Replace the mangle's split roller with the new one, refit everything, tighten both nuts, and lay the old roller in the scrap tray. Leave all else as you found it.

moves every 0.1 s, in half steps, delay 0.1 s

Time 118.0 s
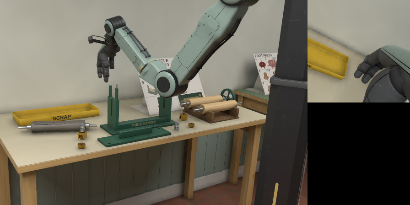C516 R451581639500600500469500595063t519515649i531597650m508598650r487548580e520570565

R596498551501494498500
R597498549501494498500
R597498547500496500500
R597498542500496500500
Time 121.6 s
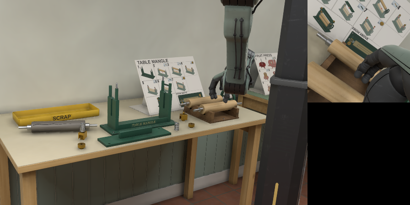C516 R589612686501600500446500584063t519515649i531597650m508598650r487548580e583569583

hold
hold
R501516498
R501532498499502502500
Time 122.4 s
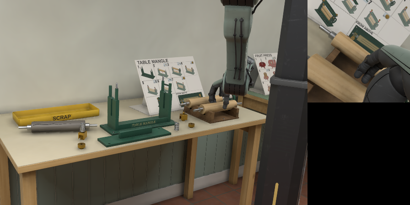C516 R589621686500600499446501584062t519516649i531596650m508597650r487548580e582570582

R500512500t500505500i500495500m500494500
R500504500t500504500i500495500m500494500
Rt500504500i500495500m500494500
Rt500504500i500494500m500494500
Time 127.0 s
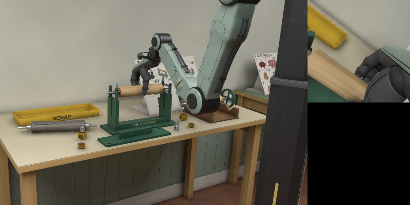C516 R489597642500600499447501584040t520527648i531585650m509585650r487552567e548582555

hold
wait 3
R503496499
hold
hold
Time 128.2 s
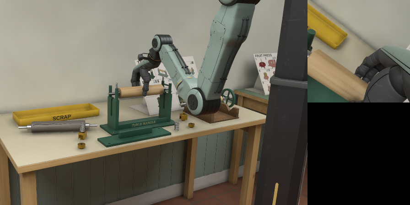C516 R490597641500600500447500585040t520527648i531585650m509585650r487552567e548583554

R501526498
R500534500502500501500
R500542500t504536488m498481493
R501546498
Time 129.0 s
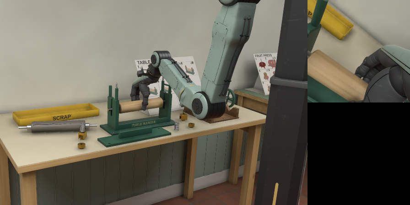C516 R490615641501600500446500584040t520527648i531585650m507585650r487552567e552585548

R501514498
hold
hold
R500500500t503528492i498485496m500486495
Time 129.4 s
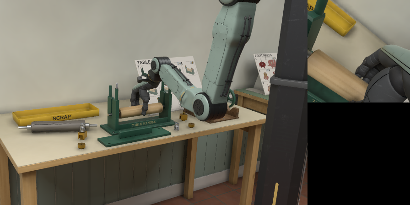C516 R490620641500600500446500584040t520527648i531585650m507585650r487552567e552585547

R500504500t501510498i499495499m500495499
Rt500499500i500501500m500501500
hold
Ri500501500m500501500
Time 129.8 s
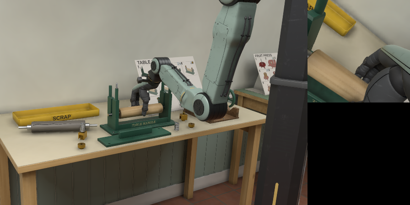C516 R490620642500600501446500584042t520525649i531586650m508586650r487552567e553585547

R501500498t500500499i500501500m500501500
Rt500498500i500503500m500503500
Rt500494500i500507500m500507500r500498503
Rt500491501i500510500m500509500r500497507
Rt500491500i500510500m500509500r500497508
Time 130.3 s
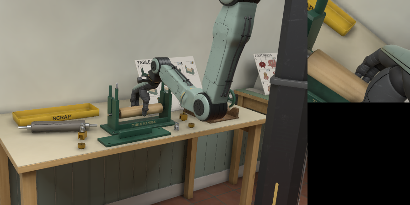C516 R490620641500600501447500585049t520522648i531590650m508590650r487552568e553585547

Ri500505500r500498508
Rr500499506
R500494500t500501500i500498500m500499500
R500472500
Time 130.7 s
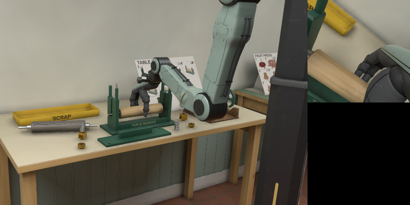C516 R490620641500600500447500585066t519514648i531599650m508599650r487548578e553585547

R500444500
R500420500
R500404500
R500396500
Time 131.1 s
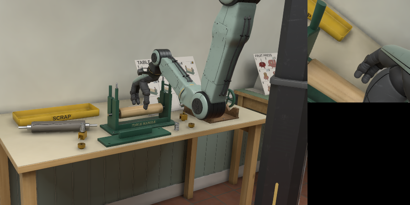C516 R490609641500600501447499585064t520515649i531597650m508598650r487548579e551584549

R503394503
R514398513
R529406524
R550428541
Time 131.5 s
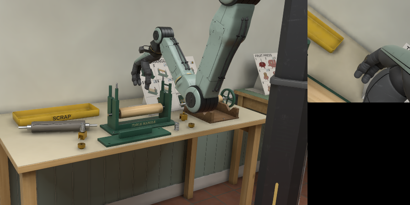C516 R491586642500600501447499585063t520515649i531597650m508598650r487548579e546581559

R567452556
R579480563
R583500565
R581514564
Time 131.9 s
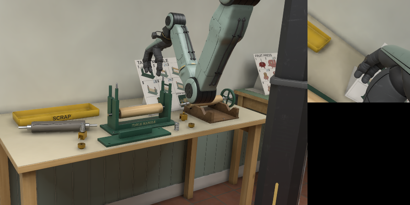C516 R505575654500600501446500584063t520515649i531597650m508598650r487548579e548576571

R579520563
R579522565
R580524566
R581524564
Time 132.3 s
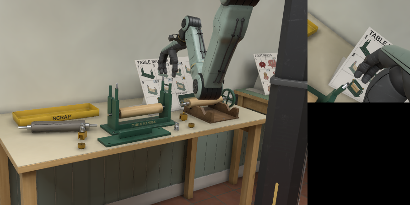C516 R523579668500600500446500584063t520515649i531597650m508598650r487548579e555574578

R580522561
R579522563
R579524563
R579522563
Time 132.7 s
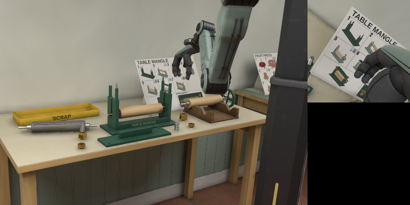C516 R541584682500600500446500584063t520515649i531597650m508598650r487548579e563570585

R579522565
R579522565
R578524562
R577528560
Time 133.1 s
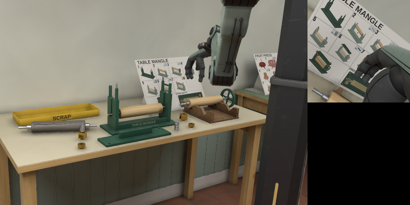C516 R559590697500600499446500584063t520515649i531597650m508598650r487548579e571562594

R571534557
R556554546
R538574532503500499500
R518576514
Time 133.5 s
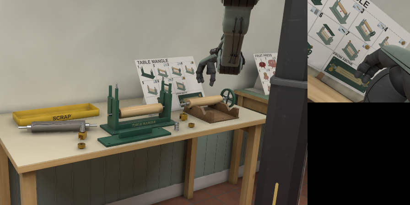C516 R575599709500600499446500584063t520515649i531597650m508598650r487548579e579553603

R503564503
R498538499
hold
R497500501
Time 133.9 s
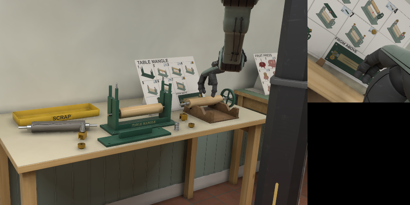C516 R578612711500600500446500584063t520515649i531597650m508598650r487548579e580551604

R498500499500500500500
R498502499
R498514499
R498530499
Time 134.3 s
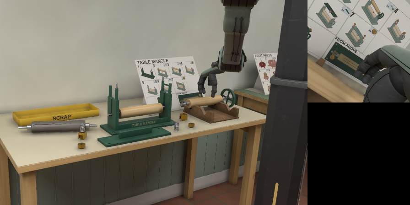C516 R578612711500600500446500584063t520515649i531597650m508598650r487548579e580551604

R498540499
R498540499t500501500i500499500m500498500
R500534500t500505500i500495500m500495500
R500526500m500494500
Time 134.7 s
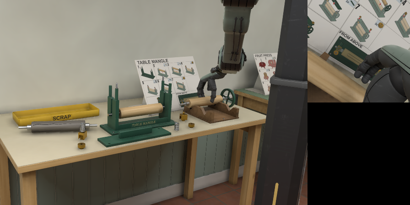C516 R577620711500600500446500584063t520515649i531597650m508597650r487548579e580550605

R500514500t500505500i500495500m500494500
Rt500504500i500495500m500494500
Rt500504500i500495500m500494500
Rt500504500i500495500m500494500
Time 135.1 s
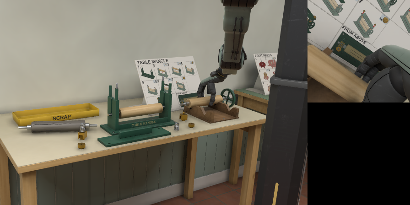C516 R577624711500600500446500584051t520521649i531591650m508590650r487548579e580549606

Rt500504500i500495500m500494500
Rt500499500i500494500m500499500
Rt499500500i500499500m500498499
Rt501513498i499494499m500493498r500500499
Rt502528493i498488497m500486495r500500497
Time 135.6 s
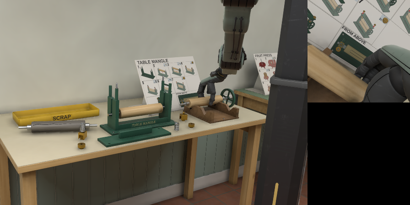C516 R577624711500600500446500584044t519522649i531585650m508586650r487548579e580549606

Rt504538488i498481494m500480492r500500496
hold
Rt503537489i498480495m499479493r500500497
Rt503536489r500500497
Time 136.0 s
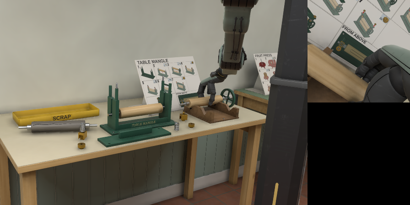C516 R577624711500600500446500584039t520526648i531584650m509584650r487548575e580549606

Rr500500497
Rm499480492r500501497
Rr500501497
hold
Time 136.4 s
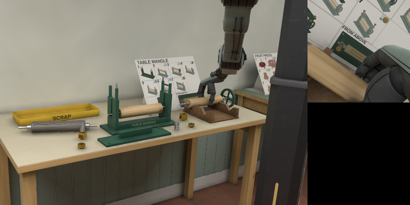C516 R577624711500600500446500584039t520526648i531584650m508584650r487549572e580549606

R500496500r500501497
hold
hold
R500490500t503537488r500502499
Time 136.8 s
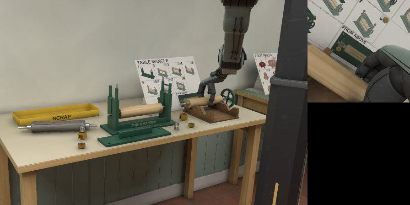C516 R577624711500600500446500584039t520526648i531584650m508584650r487550568e580549606

R500480500
R500466500
R498452499
R498430499
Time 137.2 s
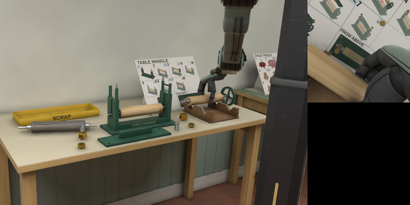C516 R577620711500600500446500584039t520526648i531584650m508584650r487552568e580550605

R500412500
R499400497
R495398491
R483408475
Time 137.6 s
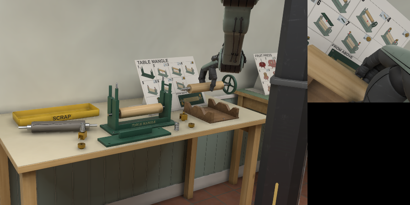C516 R577602711500600501446500584039t520526648i531584650m508584650r487552568e580552604

R468420458
R458438442
R449450432
R444464423
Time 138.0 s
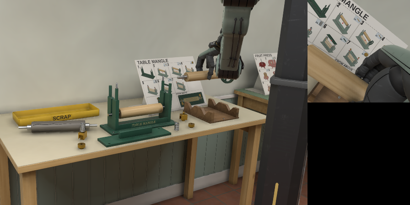C516 R569586701500600501446499584039t520526648i531584650m508584650r487552568e577558599

R439472419
R438480418
R433482418497498501500
R429482423
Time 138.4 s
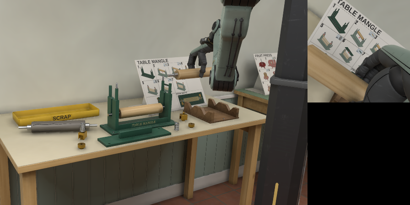C516 R556581683500600501446499584039t520526648i531584650m508584650r487552568e570568588

R425482426
R421482431
R419482436
R415482441
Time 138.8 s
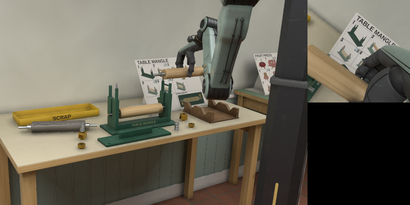C516 R539578667500600501446499584039t520526648i531584650m508584650r487552568e563574578

R411482444
R409482449
R409482454
R407484457
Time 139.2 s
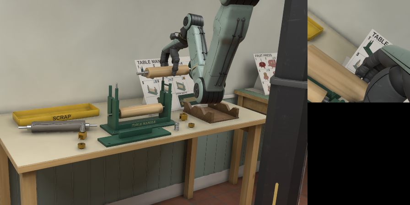C516 R519575655500600500446500584039t520526648i531584650m508584650r487552568e555577572

R405488458
R409502458
R415522461
R438550471
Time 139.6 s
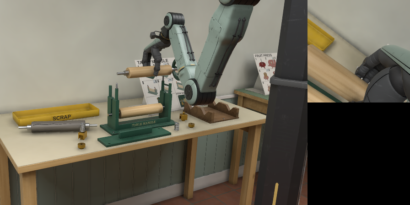C516 R499576646500600500446500584039t520526648i531584650m508584650r487552568e546577568

R470578485499500502500
R493582497
R502568501
R504540500
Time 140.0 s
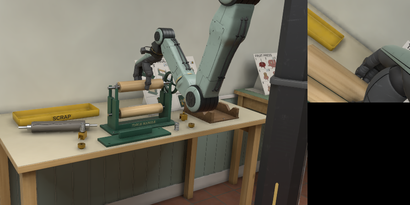C516 R492593644500600499446501584039t520526648i531584650m508584650r487552568e547581559

hold
R503496499
hold
hold
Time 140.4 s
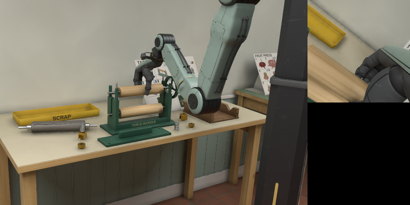C516 R492597643500600500446500584039t520526648i531584650m508584650r487552568e549582556

hold
hold
R501496498
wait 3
R500498500501500498500
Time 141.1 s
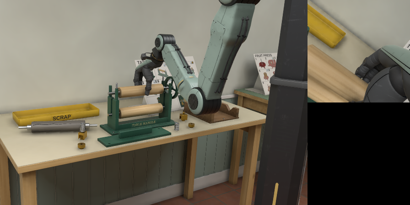C516 R492597643499600500446500584039t520526648i531584650m508584650r487552568e549582555

R502502501
R502508501
R501514498
R501524498
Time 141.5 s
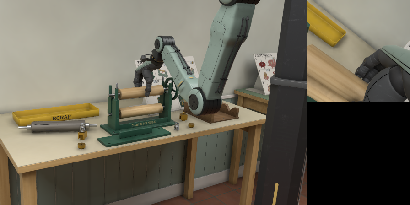C516 R493599644500600500446500584039t520526648i531584650m508584650r487552568e549583555

R501530498
R501530498
R500526500
R500514500
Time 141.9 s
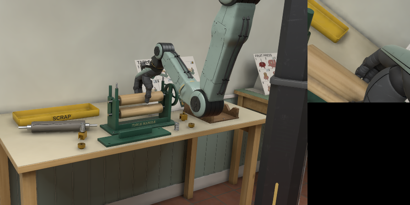C516 R493607644500600500446500584039t520526648i531584650m508584650r487552568e551584552

hold
hold
hold
hold
R501500498t501519496i499491498m499490497
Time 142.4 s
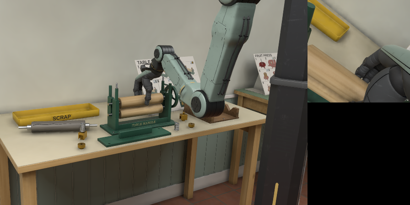C516 R493608644500600500446500584039t520526648i531584650m508584650r487552568e551584551

R501502498t500501500i500499500m500499500
R501500498t500499500i500501500m500501500
hold
Rt500501500i500501500m500501500
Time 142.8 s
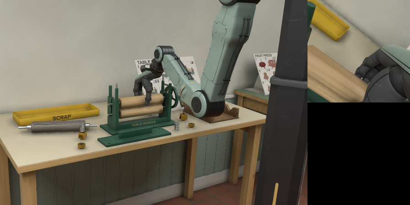C516 R493609644500600500446500584044t519523649i531585650m508586651r487552568e551584551

Rt500500499i500501500
Rt500496500i500505500m500505500r500500501
Rt500493499i500509499m500509499r500498505
Rt500491500i500511499m500511499r500497508
Rt500493500i500509499m500509499r500497508
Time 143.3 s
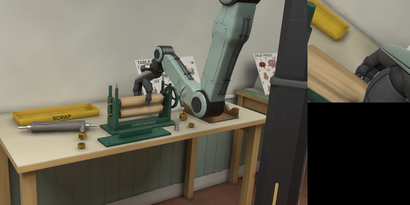C516 R493609643500600500446500584051t519520648i531590650m508590650r487551569e551584551

Ri500505500m500505500r500499506
Rt500499500r500500504
R500488500r500500503
R500466500
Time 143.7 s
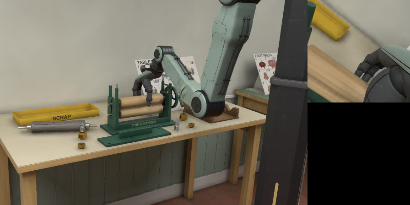C516 R493609643500600500446500584067t519513648i531599650m508599650r487549578e551584551

R500452500
R500450500
R500462500
R500482500
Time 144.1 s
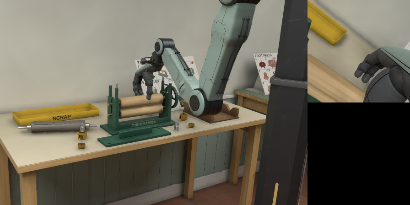C516 R493600643500600500446500584067t519513648i531599650m508599650r487549580e549583554

hold
hold
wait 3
R499500502
hold
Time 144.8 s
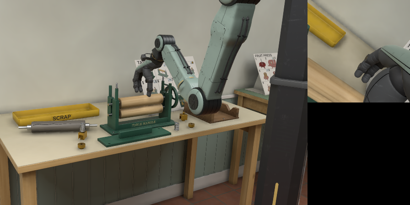C516 R493597643500600500446500584067t519513648i531599650m508599650r487549580e549583555

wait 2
Rt500499501i499501501m500499500
Rt500494502i497508502m499488497
Rt500485501i493517501m498465477
Rt500478499i493522498m499457454
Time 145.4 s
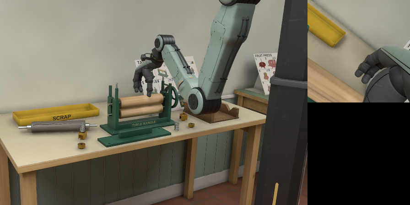C516 R493597644500600500446500584070t519510650i529604651m508592648r487549580e549582555

Rt500480498i492517497m501469448
Rm502487464
Rm501499486
Rm500499494
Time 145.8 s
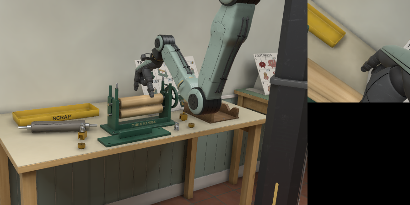C516 R493597644500600500446500584082t519488648i520625648m508553593r487549580e549582555

hold
R500484500t500507501i499497501
R500456500t500511501i499494501
R507430505500502500500t501513501i500491501
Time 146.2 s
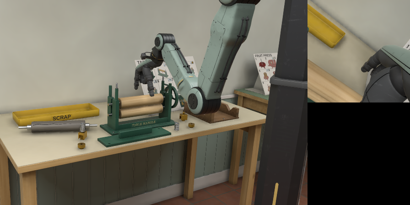C516 R493595644500600500446500584078t519491648i519623649m508552589r487549580e548582556

R516410513500504500500t500512500i500490501
R533412525500508500500t500511500i500490500
R551428542502514501500t500511500i500490500
R567456556502518501500t500511500i500489500
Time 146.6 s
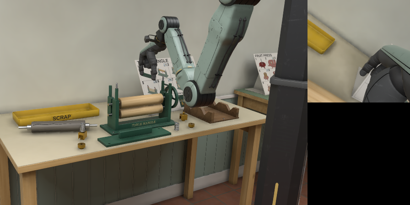C516 R498577648500600501450499587056t520506649i519610650m508552589r487549580e545578565

R576488561500518500500t500511500i500489500
R579510565503520499500t500510500i500489500
R579524565504520500500t500509500i500489500
R578530562504520500500t500508500i500489500
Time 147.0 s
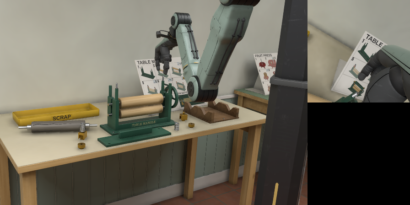C516 R515575662499600502464498593037t520519649i519597650m508552589r487549580e549576573

R578534562503520499500t500509500i500489500
R578534562504520500500t500509500i501488500
R578534562504520500500t500509500i501488500
R578534562504522500500t500510500i501489500
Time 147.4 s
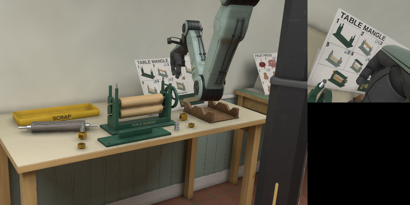C516 R532582676499600504478496597019t519529649i520583650m508552589r487549580e555575575

R576534561504522500500t500504500i500495500
R576536561504520500500t500504500i500496500
R574540561504518500500t500502499i500496499
R566554555504518500500t501510497i502488497m500500498r500500498
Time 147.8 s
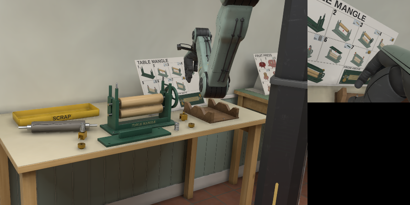C516 R550590690499600505494495600009t520536649i521575650m508552589r487549580e560573580

R554572546504516500500t500502500i500499500m500500501r500500501
R537580531505510498500t500505499i500496499m500500499r500500499
R518576514t499495502i499506502m500500501r500500501
R507556505503502499500t499498501
